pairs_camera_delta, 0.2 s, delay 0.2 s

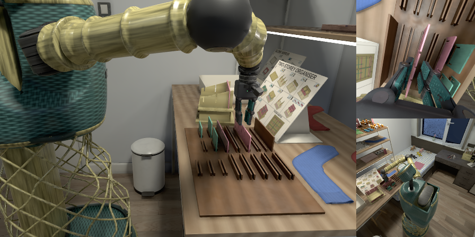R 252 0 982, -1 93 36, -100 1 -4, 22. Base. Camera 460, 1 -93 -37

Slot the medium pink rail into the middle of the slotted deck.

position x=+1 y=+30 z=+12 | base forward=+0 left=+0 turn_left=+0.0
